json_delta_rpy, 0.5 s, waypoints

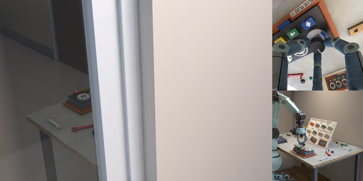R 131 -291 92, -1 0 -100, 87 49 -1, 29, tips 0 -24 146, 20 11 146, -19 11 146. Base. Camera 1582 -1351 905, -69 58 -44, 66 75 -4

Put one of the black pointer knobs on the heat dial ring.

{"arm": {"position": {"x": 0.4, "y": 0.1, "z": -2.5}, "rotation": {"roll": 0.3, "pitch": 0.0, "yaw": 0.1}, "grip": 0.10, "thumb": {"thumb_x": 0.0, "thumb_y": 6.0, "thumb_z": -2.0}, "index": {"index_x": -6.9, "index_y": -4.0, "index_z": -3.0}, "middle": {"middle_x": 7.1, "middle_y": -4.7, "middle_z": -3.0}}, "base": {"forward": 0.0, "left": -0.1, "turn_left": 0.0}}
